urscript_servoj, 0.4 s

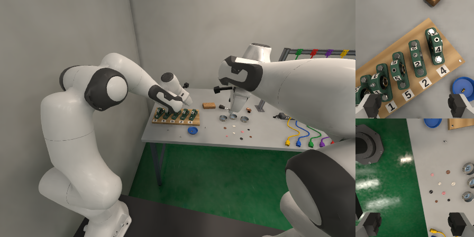R joints -51 -28 65 120 33 68 95, 538 -138 338, 9 12 -99, 99 -7 8, 80. L joints -1 21 17 115 -19 11 -180, 733 153 210, 55 -17 -82, -47 -87 -13, 80. Camera -80 16 725, 76 15 -64, 19 -98 0
servoj([-0.8892, -0.4815, 1.1307, 2.1008, 0.5746, 1.1934, 1.6577]) # right
rq_move(0) # right
servoj([-0.0093, 0.3612, 0.2953, 2.0029, -0.3286, 0.1912, -3.1388]) # left
rq_move(0) # left

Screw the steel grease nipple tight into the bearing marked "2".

halt
